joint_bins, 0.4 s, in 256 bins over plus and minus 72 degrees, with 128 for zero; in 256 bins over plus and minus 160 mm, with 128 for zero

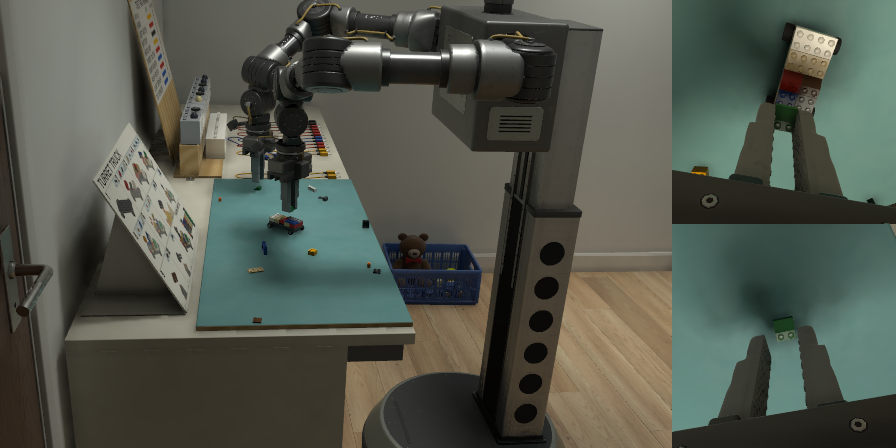R joints 95 31 -127 84 -56 8 -13, 568 -316 51, 0 0 -100, -39 -92 0, 22. L joints 91 -3 -110 83 -70 4 -45, 500 -3 80, -1 0 -100, -66 -75 0, 15. Torso joints 762. Base. Camera 610 1610 668, -13 -92 -36, -99 12 4

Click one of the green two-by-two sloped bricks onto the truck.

128 128 128 128 128 128 128 51 124 115 123 104 131 133 116 0 128 128 128 128
